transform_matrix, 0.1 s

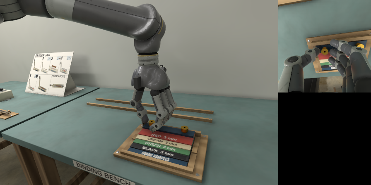R 509 -333 58, 0 1 -100, -26 -97 -1, 28, tips 0 -26 176, 30 24 178, 0 25 178, -30 24 178. Base. Camera 76 -487 302, 87 38 -31, 38 -92 -8
matrix: 0.966 -0.259 0.001 0.509 -0.259 -0.966 0.007 -0.333 -0.001 -0.007 -1.000 0.058; gripper: 0.028; thumb: 0.000 -0.026 0.176; index: 0.030 0.024 0.178; middle: 0.000 0.025 0.178; ring: -0.030 0.024 0.178
base: 0.000 0.000 0.000

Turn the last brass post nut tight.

matrix: 0.983 0.185 -0.003 0.509 0.186 -0.983 0.001 -0.333 -0.003 -0.002 -1.000 0.058; index: 0.030 0.024 0.177
